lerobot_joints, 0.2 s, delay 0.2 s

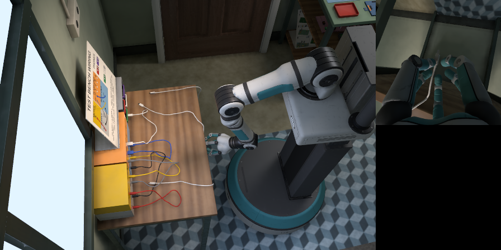R joints -4 104 101 19 -79 -45, 448 -52 662, 77 -26 -58, 58 67 46, 29, tips 0 -23 147, 22 -7 147, 14 19 146, -13 18 147, -22 -7 147. Torso joints 848. Base. Camera 626 781 2360, -5 -49 -87, -99 11 0
{"j1.pos": -3.9, "j2.pos": 104.4, "j3.pos": 101.1, "j4.pos": 18.7, "j5.pos": -78.6, "j6.pos": -45.5, "grip.pos": 19, "thumb_x.pos": 0.0, "thumb_y.pos": -22.5, "thumb_z.pos": 146.8, "index_x.pos": 22.0, "index_y.pos": -7.4, "index_z.pos": 146.9, "middle_x.pos": 13.5, "middle_y.pos": 18.6, "middle_z.pos": 146.4, "ring_x.pos": -13.3, "ring_y.pos": 18.2, "ring_z.pos": 146.8, "little_x.pos": -21.6, "little_y.pos": -6.8, "little_z.pos": 146.6, "t1.pos": 847.8, "forward.pos": 0.0, "left.pos": 0.0, "turn_left.pos": 0.0}

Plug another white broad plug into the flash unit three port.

{"j1.pos": 1.4, "j2.pos": 104.2, "j3.pos": 101.8, "j4.pos": 10.5, "j5.pos": -79.3, "j6.pos": -50.9, "grip.pos": 23, "thumb_x.pos": 0.0, "thumb_y.pos": -26.0, "thumb_z.pos": 146.8, "index_x.pos": 26.0, "index_y.pos": -8.4, "index_z.pos": 146.9, "middle_x.pos": 15.0, "middle_y.pos": 21.1, "middle_z.pos": 146.4, "ring_x.pos": -15.3, "ring_y.pos": 22.2, "ring_z.pos": 146.8, "little_x.pos": -25.1, "little_y.pos": -7.8, "little_z.pos": 146.6, "t1.pos": 847.8, "forward.pos": 0.0, "left.pos": 0.0, "turn_left.pos": 0.0}
